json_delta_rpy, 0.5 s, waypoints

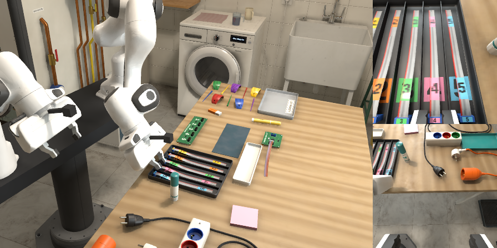R 470 -360 208, 62 11 -78, 17 -99 0, 80. L 598 -95 31, 62 8 -78, 13 -99 0, 16. Camera 1141 -875 747, -43 75 -51, 86 52 4

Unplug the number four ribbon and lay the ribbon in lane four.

{"right": {"position": {"x": -0.1, "y": 0.2, "z": 0.1}}, "left": {"position": {"x": -0.1, "y": 0.3, "z": 0.0}, "grip": 0.39}}
